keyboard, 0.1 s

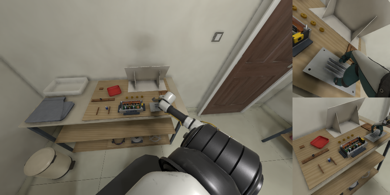R 134 674 564, 0 100 0, -8 0 100, 60, tips 15 11 124, 24 82 126, 6 89 125, -10 41 63, -21 39 58. Base. Head -39 45. Camera 719, 0 72 70, 100 0 0

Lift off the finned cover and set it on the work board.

> r16 x2 middle 0 -3 0
